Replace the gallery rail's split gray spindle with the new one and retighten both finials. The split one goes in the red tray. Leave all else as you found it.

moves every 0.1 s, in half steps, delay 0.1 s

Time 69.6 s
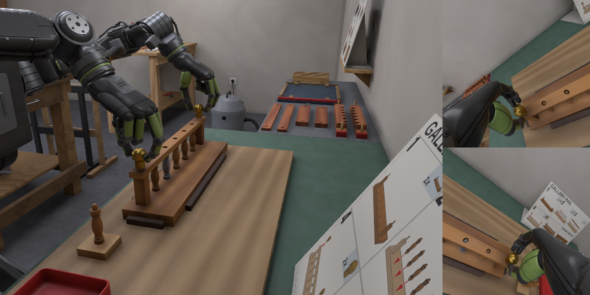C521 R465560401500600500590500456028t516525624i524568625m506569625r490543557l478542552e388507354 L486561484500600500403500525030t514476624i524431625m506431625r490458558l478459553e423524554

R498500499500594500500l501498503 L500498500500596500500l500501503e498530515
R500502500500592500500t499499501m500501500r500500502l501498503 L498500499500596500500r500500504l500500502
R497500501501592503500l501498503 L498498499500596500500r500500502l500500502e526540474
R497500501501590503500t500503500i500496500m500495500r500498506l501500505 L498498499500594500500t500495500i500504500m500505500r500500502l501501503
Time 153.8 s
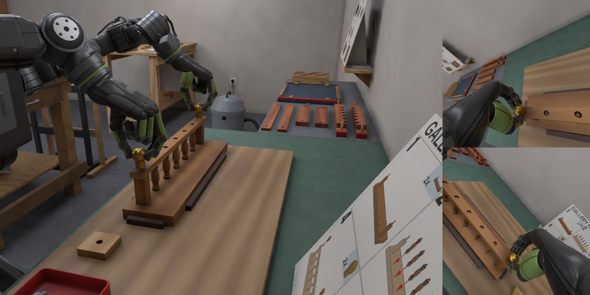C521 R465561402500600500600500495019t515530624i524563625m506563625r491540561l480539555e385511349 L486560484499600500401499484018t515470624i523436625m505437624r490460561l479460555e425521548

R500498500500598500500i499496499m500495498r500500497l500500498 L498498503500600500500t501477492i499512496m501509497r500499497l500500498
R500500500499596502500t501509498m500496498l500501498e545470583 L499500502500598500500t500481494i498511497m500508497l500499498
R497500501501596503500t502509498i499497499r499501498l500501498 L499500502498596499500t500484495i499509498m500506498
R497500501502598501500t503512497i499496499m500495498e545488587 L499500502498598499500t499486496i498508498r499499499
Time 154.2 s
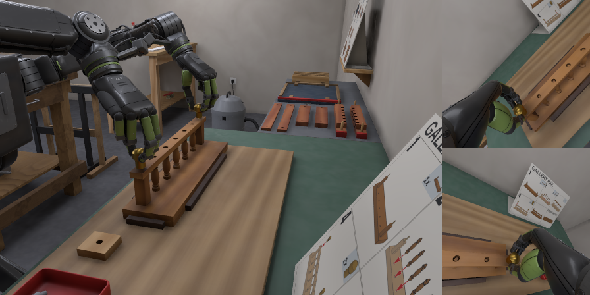C521 R465561402500600500570500429020t513528624i524562625m506564625r491540558l479540553e394502365 L486560484499600501417499555019t516470624i524436625m506437624r490459558l479460552e422528557

R497500501500600500500t503514496i499494498m500494498l500501499 L499500502500602500500t499487496m500505498l500499499e530540467
R497500501499602502500t503517496i499493498m500493498r500501499 L497500501500602500500t499488496r500499499
R497500501501600503500t503517495i499492498m500492497l500501499 L497500501500598500500t499488497r500499499
R497500501502590501500t503517495r500502499 L497500501500588500500t499487496i499509497m500506498r500498499e536496421
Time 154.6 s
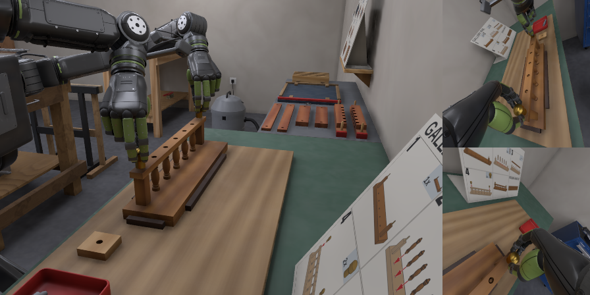C521 R465560402500600500501500400019t514529624i524563625m506564625r490541557l478541551e403501383 L486560484500600500477500597019t516470624i524436626m506436625r490458557l478459551e427536551

R497500501500564500500t503515496e526526543 L497500501500562500500t499483495i499511497m500508497
R497500501500536500500t502511497i499495498m500494498 L497500501500534500500t500486496i499509498m500506498r500499500
R497500501502506501500t501504499i499498499m500498499r500499500e501500510 L497500501500506500500t500495499i499502499m500502499r500501500
R497500501502478501500t500499500i500501500m500501500 L497500501500482500500t501501500i499498500m500499500
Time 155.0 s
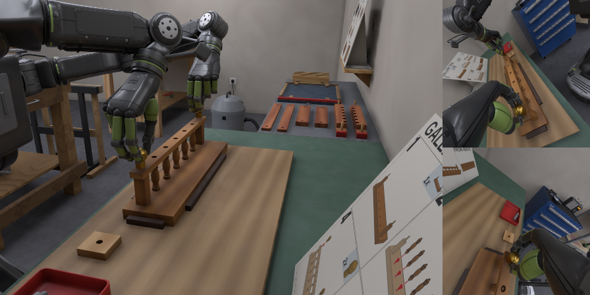C521 R465560402500600499453499412019t514529624i524563625m506564625r490543556l478542551e409507392 L486560484500600499524501597019t514470624i524436625m506436625r490457556l478458551e432535539

R497498501500446500500t500497500i500503500m500503500 L497500501500452500500t501503500i499496500m500497500
R497498501500420500500t499495500i500505500m500505500 L497500501500426500500t501505500i500496500m500496500e469498570
R497498501500406500500 L497496501500410500500i500497500
R496496500501402498500i500503500r500500501l500499501 L498494499498402499500t500502500
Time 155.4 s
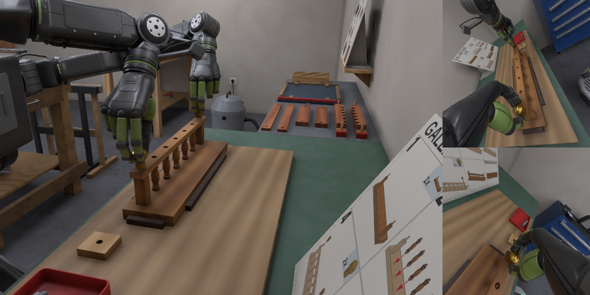C521 R465561402499600500488500401025t514526624i524566625m506568625r490542556l478542551e405502387 L486561485500600500491500600026t515473624i523432626m506433625r490458556l478458551e428535548

R497496498501404498500t500499500r500498503l501497503 L498494496499402497500m500501500
R499498497500404500500t501500500r500499506l501498505e455496426 L498496496498404499500m500501500
R499498497500404500500 L498496496498404499500i500499500r500500501l500500501
R497498498500406500500i499501500r500500503l500500503 L498498496498404499500m500499500r500502503l500501501e501462482
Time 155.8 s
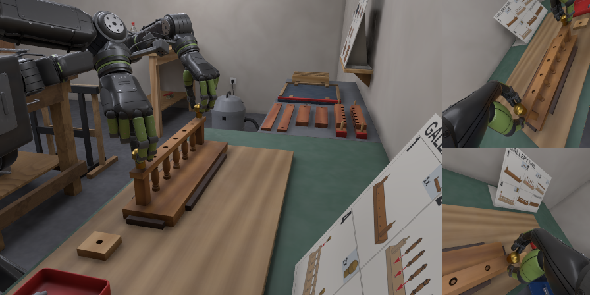C521 R465560402500600500559500419031t514524624i524569625m506570625r490540559l479539554e395499371 L486561485500600500426499568029t515475624i524431626m506432625r490458556l478458551e422531558

R497498498501406498500r500500502 L498498496498404499500t500501501r500502506l500502505
R499498497501402498500r500500502l500500502 L499496497500400500500r500501504l500501503e518460448
R499498497500400500500t500504500i500495500m500495500r500500504l500500503 L499496497500398500500t500496501i500506500m501504501r500500507l501501507
R498500496500404500500i500495500 L498496499500406500500t500494500m501504501
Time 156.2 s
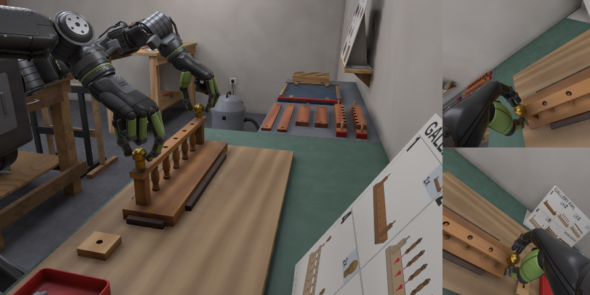C521 R465560403500600499598500480031t515524624i523570625m506570625r490540563l478539557e386506353 L486561485500600500400500500031t515476625i524430626m506431625r490460561l478460555e423522552

R499500497502414501500t500504500m500495500 L497498501500418500500i500506500e522480429
R500498500502438501500t500501500i500499500m500499500e504552477 L497498501500440500500t500494498i500502499m500501499
R500498500503466499500t502518495i499492498m499492497r500500499l501500499 L497498501499466502500t502486496i499505498m499504498r500500498l500500498
R500498500500496500500t504535485i498483494m499484492r500500497l501500497 L498498503501494503500t503480494i499507498m499507497r500500497
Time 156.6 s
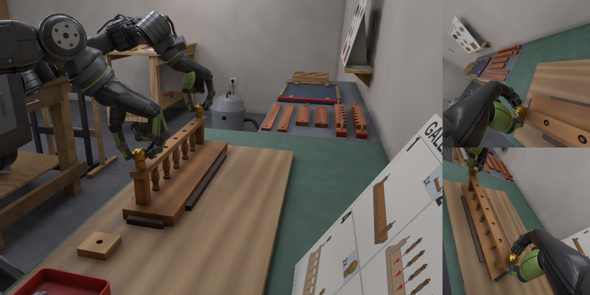C521 R465561402500600499593500537023t515527624i523565625m506565625r490540566l478539559e384517345 L486560484501600500415501447023t514473625i524435626m507435626r490460566l479461559e428518538

R498498503500520500500t505544477i497478491m499480489 L498498503502518501500t503477492i498510497m499509496l501500497
R498498503500552500500t504539481i497480492m499483492r500500497 L498498503500548500500t504471489i498514496m500512495r500500497l501499497
R500498504500578500500t504536484i497481493r500500497l501501498 L498498503500572500500t503474490i498513495m500511495r500500497e482512561
R500498504500592500500t503532486i497483494m500485494l501501498 L500498504500590500500i498514495l500500498
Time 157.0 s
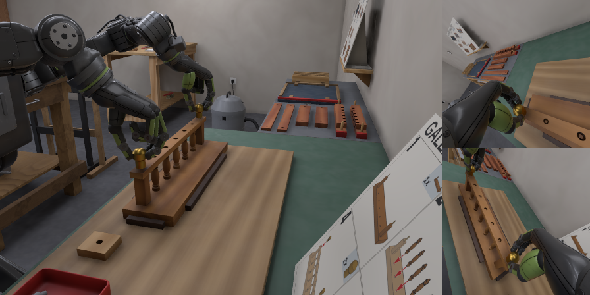C521 R465561402500600500596500528018t516531624i524564625m506563624r490540563l479539556e384516345 L486561484500600500411500455019t515470624i523435625m506436624r490460563l479460556e427519541

R501498503500600500500t503527489i498486495m501488495r500500497l500501498 L501498503500600500500t502477492i498512496m500510496r500500497l500500498
R500498500500602500500t502520493i498490497m502492497r500500497l500500498 L501498503500600500500l500500498e479534557
R500498500499600502500t502515496i499493498m501494498l500500498 L499498502500598500500t501478493i499511497m500508497r500499497l500499498
R500498500499598502500t501511497i499495499m501496499r500501497l500500498e546468586 L499498502500598500500t500480493i499510497l500499498
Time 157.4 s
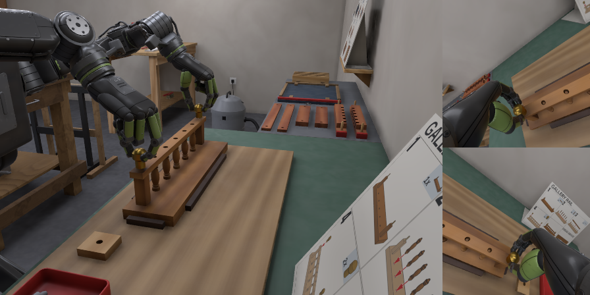C521 R465561402500600500594500465018t515530624i524563625m505563624r490540560l479540554e389506356 L486561484500600501401500515019t515470624i524436625m506436624r490460560l479460554e422525555

R499498502500596500500t501509498i499496499m500496499l500501498 L499498502500596500500t500481494m500507497
R499500502500598500500t502509498m500497499e544486589 L500498500500596500500t500484495i498509498m500506498r499499498
R500500500499600502500t503511497i499495498m500495498r499501499 L498498499499600502500l500499499e533540461
R497498501499602502500t504515496i499494498m500494498l500501499 L497500501499604502500t499485496i498508498
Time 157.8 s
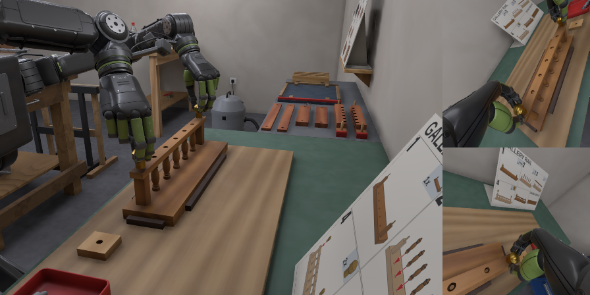C521 R465561402501600500538500407020t513528624i524563625m506564625r491541557l479541552e398500374 L486560484500600501443499582019t515470624i524436625m506436625r490459557l479459552e423532556

R497500501502600501500t505516495i499493498r499501499 L498500499499598502500r500498499
R497500501502590501500t505520494i498491498m499491497r500502499 L497500498500584500500t499487496m500506498e535496423
R497498501499564502500t505521493i498490497m499490496 L496500500500558500500t499488496m500505498r500499500
R497498501500536500500e514510531 L496498500500534500500t499489497i499507498
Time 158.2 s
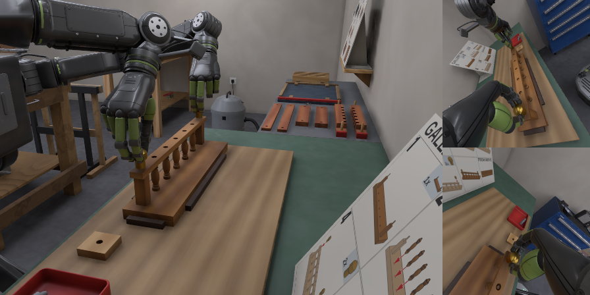C521 R465560402500600500466500406019t514529624i524563625m506564625r490542556l478542551e408505389 L486560484500600500511500599019t515470624i524435625m506435625r490457556l478458551e431536543

R497498501502516501500t505519494m500491497 L496498500500516500500t500489497
Lt501486496i499508498m500506498
Rt504518495i499491497 Lt501484495m500507497
Lt502484495i498509497
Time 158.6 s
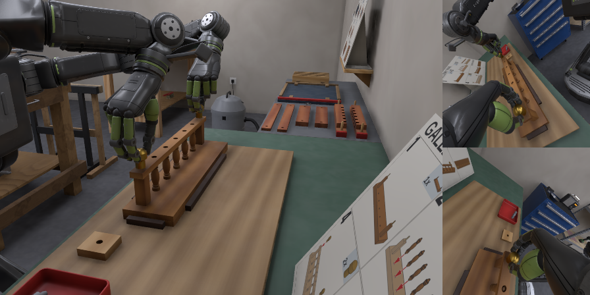C521 R465560402500600499451499413019t515529624i523564625m506563625r490543556l478542551e409507393 L486560484500600499527501596020t513470624i524436625m506435625r490457556l478458551e433535538

R497498501501498498500t502512497i499494498m500495498 L498498499502498501500t501489497i499506498m500505498
R497500501501488498500t501503499i499498499m500498499 L498500499502488501500t500497500i500502500m500502500
R498500499500470500500t500498500i499501500m500501500 L497500501501474498500t500502500i500499500m500499500
R498500499500442500500t499496500i500503500m500503500 L497500501501448498500t500503500i500496500m500496500e475500560
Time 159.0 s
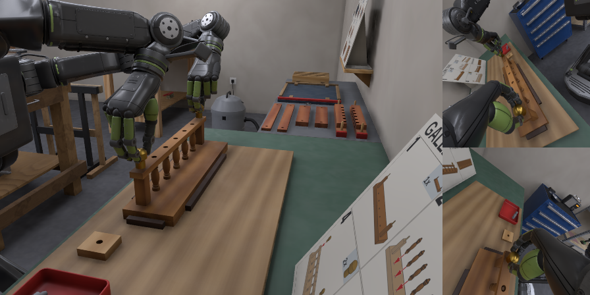C521 R465560402500600500454500411020t515529624i524564625m506564625r490543556l478542551e409506392 L486560484499600500523500597020t513471624i524436625m506435625r490457556l478458551e432535538

R498500499500416500500t499496500i500504500m500505500 L499500502500424500500t501504500i500495500m500495500
R497498501500404500500e458468444 L497498501498410499500m500497500
R497496498500402500500 L497496498498402499500m500499500
R497496498500404500500t500499500r500499502l500499501 L498494496498402499500t500502500m500501500r500500501l500500501
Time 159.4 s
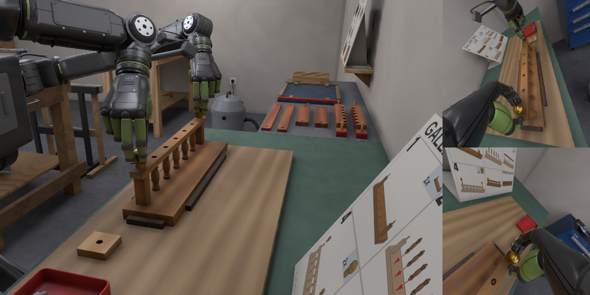C521 R465561402500600500510500401028t515525624i524568625m506568625r490543556l478542551e402500382 L486561485500600501472499596029t513474624i524431625m507430625r490457556l478458551e426535553

R497498498501406498500r500498506l500498505 L498496496498404499500t501501500r500502502l500501502
R499500497501406498500i500501500m501501500r500498504l500498504 L498498496498406499500r500503504l500501503e489466503
R499498497500406500500r500499507l501499506 L499498497498406499500i499500500m500499500r500503504l501502505
R497498498500404500500r500499505e458532423 L499496497498404499500r500501506l500501503
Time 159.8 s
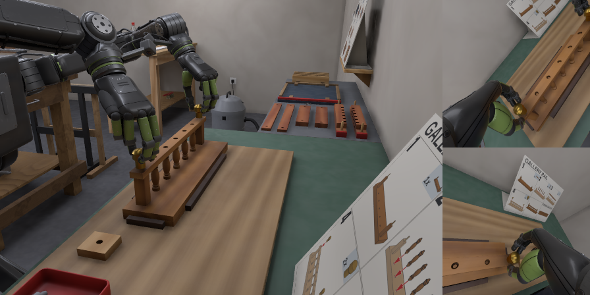C521 R465561402500600500574500433030t515524624i524569625m506569625r490541560l478540554e392500365 L486561485500600500415500552030t514476624i524431625m507431625r490459558l478459553e421529558

R497498498500402500500r500499505l501500504 L498496499498402499500t501500500
R499498497500404500500t500504500i500496500m500496500 L497496498500402500500t501495500i500505500m500504500r500499505l501501504e521460434
R499498497502408501500 L498498499499410502500l501501504
R499498497503414499500t500504500i500496500m500496500 L498498499500420500500t500495500i500505500m500504500r500500502
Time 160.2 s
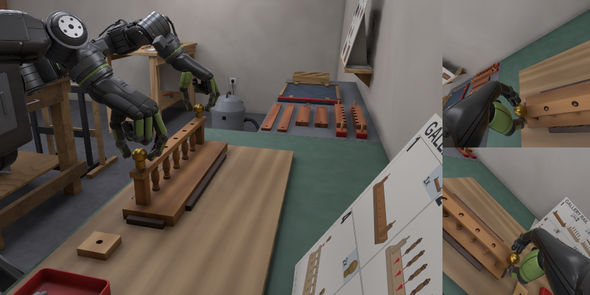C521 R465561402499600499600500492031t515524624i524570625m506570625r490540565l479539559e384509350 L486561485500600499400500491030t514476624i524431625m507430625r490460563l478460556e425521548

R500498500501438498500t501500500i500501500m500501500e505552475 L497498501502442501500m500501500
R500498500500464500500t501511497i499496499m500496498r500500499l500500499 L499498502502466501500t502482494i499508497m499506497r500500498l500500499
R499500502502492501500t503528490i498488496m499488495r500500497l500500498 L498500503499492502500t504469487i498515494m499513494r500500497l501500497
R498498503502518501500t505542479i497479492m499480491l500500497 L498500503499516502500t505467486i498515494m499514494
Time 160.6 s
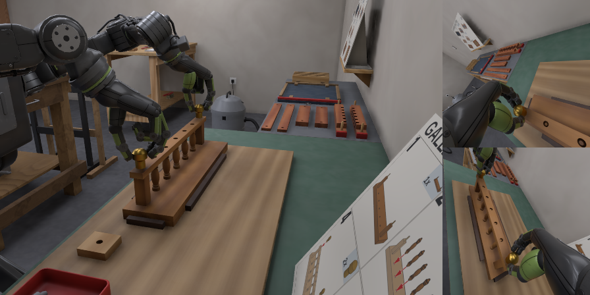C521 R465561402500600499588500547024t515527624i523566625m506566625r490540566l479540559e384519344 L486561484501600500419501441021t514472624i524436625m506435625r490460566l479461559e428518537

R498498503500550500500t506545474i497477490m499480490r500500497 L498498503500544500500i498516495r500500497l501499497
R500498504500578500500t506544476i497476491r500500497l501501498 L500498504500568500500r500500497l501500497e482512556
R500498504500594500500t506541478i498477491m499481491r500500497l501501498 L500498504500588500500t504471488
R500498504500602500500t506538481i498479492m498482492r500500497l501501498 L500498504500598500500t503474490i497513496m500511496r500500497l500500498
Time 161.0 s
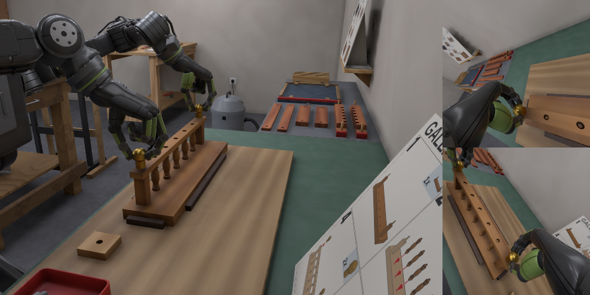C521 R465561402500600500599500516018t515531623i523565625m507563624r490540562l479540556e384514346 L486561484500600500405500468018t515469624i525437625m506436624r490460562l479460556e426520545

R502498505500604500500t505532486i498484495m498486494r500500497l500500498 L501498503500600500500t502480493i497510497m500508498l500500498e479534557
R502498504500600500500t505525490i496488496m498489496l500500498 L499498502500598500500t501484495i497508497m500506498r500499497l500500498
R502498501500598500500t505517495i498493498m500493498r500501497l500500498e546464586 L499500502500598500500t500487496i498507498m501504499l500499498
R500498500500598500500t505513496i498494498m501495498l500501498 L501500503500596500500t499490497i499506498m501503499r500499498
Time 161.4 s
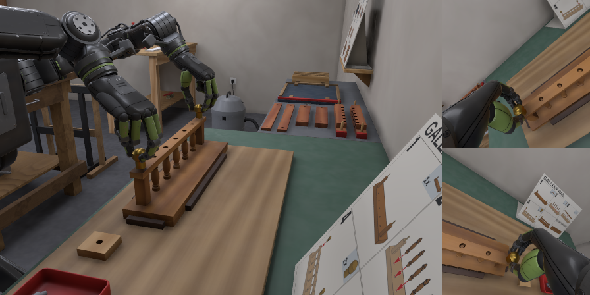C521 R465561402500600500583500444018t513531623i524564625m505563624r490540559l479540553e391504360 L486561484500600501408500540019t516470624i524436625m505436625r490460559l479461553e422527557

R500500500500600500500t505512497i499495499m501496499e545484590 L499500502500596500500i499507498
R500500500499602502500t505511497i499496499m500497499r499501499l500501499 L500500500500600500500t499486496i499509497m500505498r499499499l500499499e528540467
R500500500499604502500t505516495i499493498m500495498r499502499 L500500500499602502500t500481494i498512497m500508497
R500500500500602500500t505522493i498490497m500492497 L498500499499598502500t500480493i498512496l500499499
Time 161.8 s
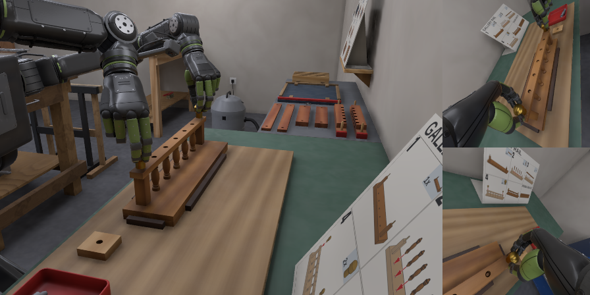C521 R465561402500600500523500403020t514529624i524564625m506564624r490541557l478541551e401501378 L486560484501600501459500591019t516470624i524435625m506435625r490459557l479459552e425534554

R500500500500594500500t505525491i498488496m500490496 L498500499500586500500t500480493m500509497r500499499
R500500500500570500500t506527489i498486495m500489495e529524546 L497500498500562500500e524488438
R498498499498540499500t504521493i499490497m500491497 L496500500502534501500t500485496i498509498m500507498
R498498499498508499500t501507498i499497499m500497499e501498514 L496498500502506501500t500495499i499503500m500502500
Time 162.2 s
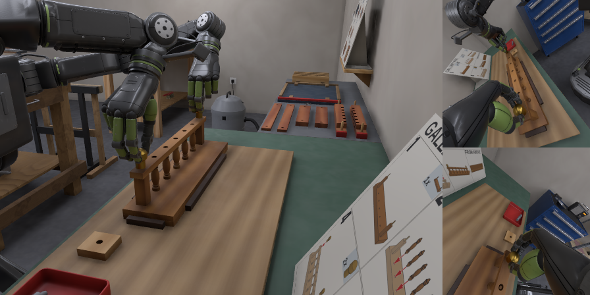C521 R465561402500600500459500409018t514531624i524564625m506564624r490542556l478542551e409506390 L486561484501600499519501598018t515470624i524436625m506436624r490458556l478458551e432535540

R499498497500480500500t500498500i500501500m500501500e491488500 L497500501502482501500t501501500i500499500m500499500r500501501
R499498497500446500500t500496500i500503500m500503500 L497500501500452500500t501503500i500496500m500497500
R499500497500418500500t500496500i500503500m500504500 L498500499500426500500t501504500i500496500m500496500
R497498501500406500500 L498498499500410500500i500497500e465492570
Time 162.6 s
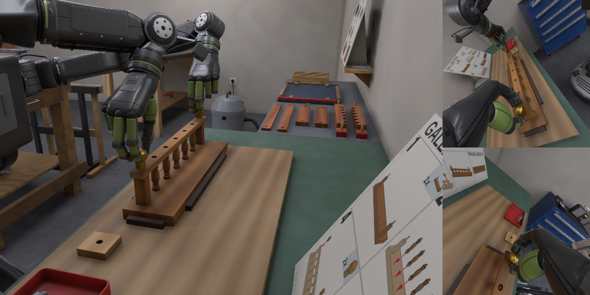C521 R465561402500600500472500404023t514528624i524566625m506566624r490542556l478542551e406504389 L486561485500600500507500600023t515471624i524434625m506433625r490458557l478458551e430536544

R496496500501402498500 L497494498498402499500
R497496498501402498500t500499500r500499501l500500501 L495494497497402498500m500501500
R497498498500404500500t500499500r500499502l500498502 L496496495498404499500
R497498498500406500500i500501500m500501500r500498506l501498503e454510423 L498496496498404499500t500501500i500499500m500501500r500500502l500501501e489464503
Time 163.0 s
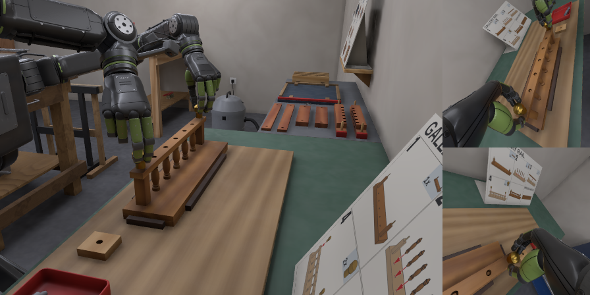C521 R465561402500600500544500410028t514526624i524568625m506568624r490542556l478542551e397499374 L486561485500600501440499580028t515474624i524431625m506431625r490459557l478458551e423533557

R499498497500404500500t501499501m500501501l500499502 L499498497498404499500m500499500r500500504l500501503
R499498497501402498500t501499501l501499506 L498498499498402499500t500501500i499499500r500501503l501503504
R497498498501402498500r500500502 L499496497499400502500t500501500r500501506l501501505e518460448
R497498498500402500500t500505500i500496500m501496500r500500504l501499505 L498496496499402502500t500496500i499506500m500504500r500501506l501501506
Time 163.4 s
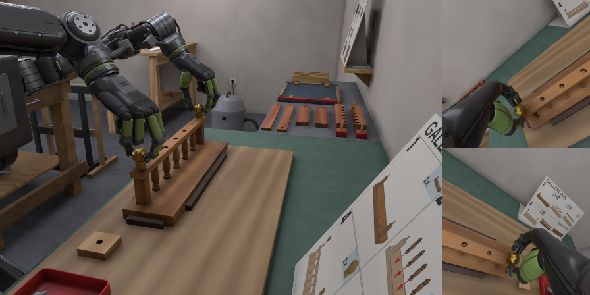C521 R465561402500600500593500464030t515524624i524569625m506569625r490540562l478540555e388504357 L486561485500600500402500519029t515475624i524430626m506431625r490459560l478460553e422525555

R499498497500408500500m501495500 L498496499500410500500i500505500
R499500497500416500500t500505500i500496500m500495500l500500501 L497498501500420500500i500506500m500505500
R500498500502436501500t500503499i500499500m500499500e504550477 L497498501500442500500i500502499m500501499e515484446
R500498500502462501500t501519494i499493498m499493497r500500499l500500498 L497500501502466501500t502481494i499509497m500507497r500500498l500500499
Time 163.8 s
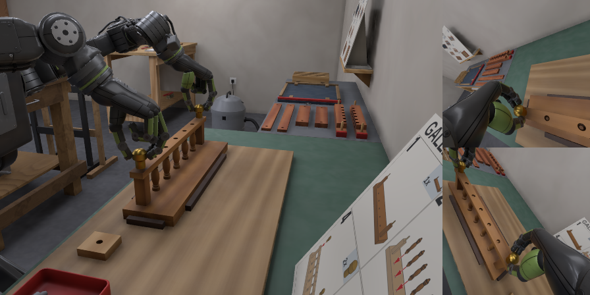C521 R465561402500600499594500533023t515527625i524566625m507565625r490540566l479539560e383515346 L486560484501600499412500453023t515473624i524435626m506435625r490460566l479461559e427519541

R499498502500492500500t503533486i498486495m499486493r500500497l501500497 L496500502502492501500t504467486i498516494m499514493r500500497l500500497
R498498503501518498500t504536484i498484494m499484492 L498498503499514502500t505462482i497518493m499517492
R500498504500550500500i498483494m500484493r500500497l501501497 L498498503499544502500t505464483i497519493m499518492r500500497
R500498504502578501500t504533485m500485493r500500497 L498498503500570500500t504466484m500516493r500500497l501499498
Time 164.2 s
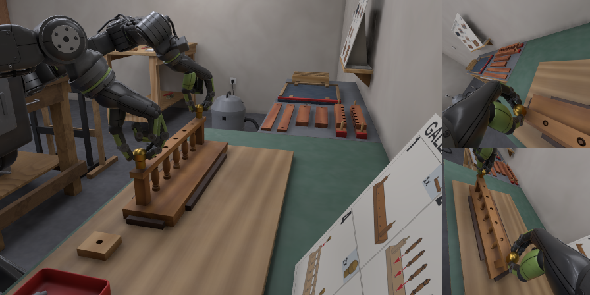C521 R465561402500600500591500542018t515531624i524564625m505563624r490540563l479539557e384518344 L486561484500600500416500445018t515470623i524436625m506436624r490460563l479461557e428518538

R500498504500594500500t503531487i497485495m500487495l500500498 L500498504500588500500t504469487i498518494m500515494l501499498e478522568
R500498504500602500500t504528489i497487496m499488495r500500497l500500498 L501498503500598500500t503472489i498515495m500513495r500500497l501499498
R501498503500606500500t504523492i497490497m500491497l500500498 L499498502500602500500t502477491i498512496m499510496l500500498
R502498501500604500500t504519494i498492498m500492497r500501497l500501498e547454584 L499500502500600500500t501482494i498509497m499508497r500499497l500500498
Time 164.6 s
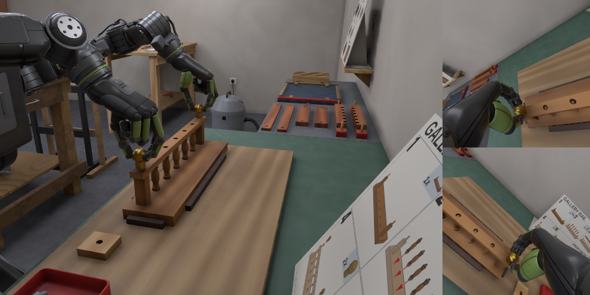C521 R465561402500600500598500479018t514531624i524564625m506564624r490540560l479539555e387509352 L486561484500600500400500505018t515470624i524437625m506436624r490460560l479460555e423523552

R502498501500602500500t504515496i499494498m500494498l500501498 L499500502500598500500t501488496i498507498m500505498l500500498
R500500500498600499500t504514496i499495498m500495498r500501498l500501498 L499500502500598500500t500490498i498506499r500499498l500499498
R500500500497600501500t504512497i499495499m500496499r500501498e546486593 L499500502500598500500t500488497i498507498
R500498500499604502500t504514496m500495498l500501499 L497500501499600502500t500483495i498510497m500508497r499499499e530538464
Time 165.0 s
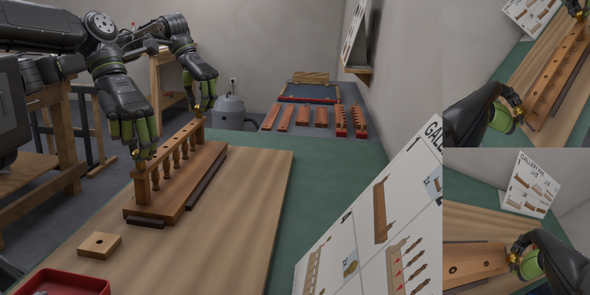C521 R465561402500600501556500417019t514530624i524564625m506564625r490541558l478541552e396502369 L486561484500600501430500571020t516470624i524436625m506436624r490459558l479460552e422531558

R500498500500606500500t504521493i498491497m500492497r500502499 L497500501499600502500t500482494i499511497l500499499
R501500498498602499500t504523492i498489496m500490496 L498500499500596500500m499509497r500499499
R498500499498592499500 L497500498502584501500t501482494r500499499e533492422
R498498499498566499500e525524544 L496500500502558501500r500498499
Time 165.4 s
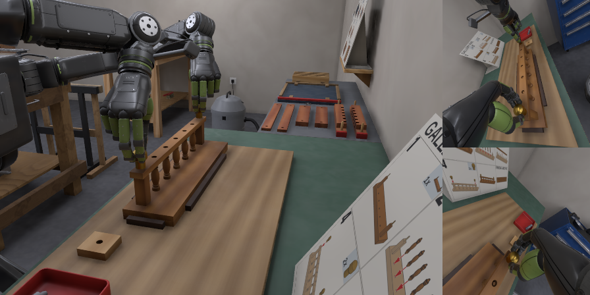C521 R465561402500600500483500401019t514530624i523564625m506564625r490543556l478542551e406504386 L486560484501600500497500600019t515470624i524436625m506436625r490458557l478458551e429537547

R498498499498540499500t505523492e513508533 L496500500500534500500
Lt501483495
R498498499498506499500 L497500501502504501500t501484495i498510497m500508497
Lt501485495i498509497
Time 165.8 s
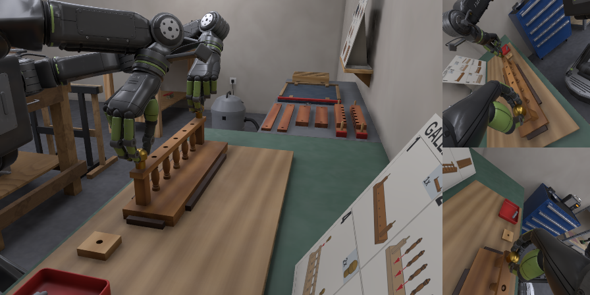C521 R465561402500600500452500412018t514531624i523564625m506564625r490543556l478542551e409506392 L486560484500600499526501596019t515470624i524436625m505436625r490457556l478458551e432535538

hold
R498498499500498500500t503516495i499492498m500493498 L498500499500496500500t501490497i499506498m500505498
R498500499500488500500t501505499i500498499m500498499 L498500499500488500500t500497500i500502500m500502500
R498500499500472500500t500499500i500501500m500501500 L497500501502474501500t500501500i500499500m500499500
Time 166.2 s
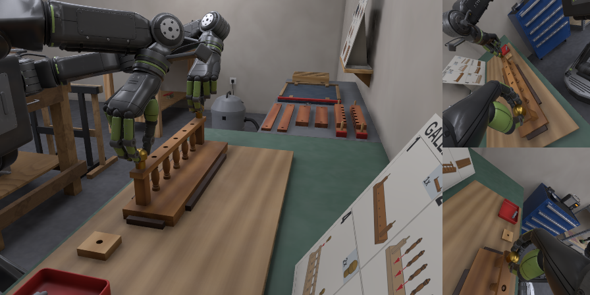C521 R465561402500600500452500412019t515530624i524565625m506564625r490543556l478542551e409506392 L486561484500600499526501596019t515470624i524436625m505436624r490457556l478458551e433535538

R499500497500444500500t499497500i500503500m500503500 L497500501502448501500t500503500i500496500m500496500
R499500497500418500500t499496500i500504500m500504500 L500502500500422500500t501504500i500495500m500496500
R497498501498404499500i500503500e456468443 L498498499499408497500e462492575
R496496500499402497500i499500500 L497494498499402497500m500499500
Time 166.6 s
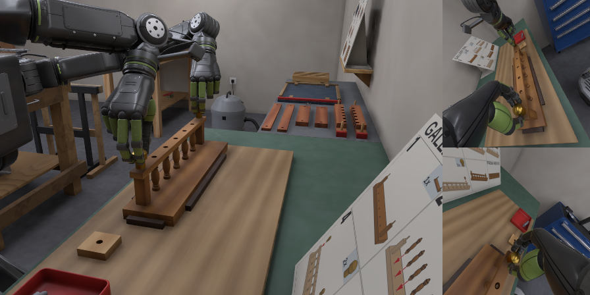C521 R465561402499600500491500400025t515527624i524568625m506567625r490543556l478542551e405502386 L486561485499600500489499599026t514473624i524432625m505432625r490457556l478458551e429536548

R495496497501404498500t500498500i500499500r500499502l501498502 L495494497498402499500i500499500
R498498496502406501500i500500501m500501500r500497504l501498503 L496496495498404499500t500501500r500501502l500501501
R499498497500406500500r500498506l500498505e456512424 L498498496498406499500r500503503l501503503e489464503
R498498499500406500500t501499500i500501500r500499504l500499504 L499498497498406499500i499500500m501499500r500501505l500501504
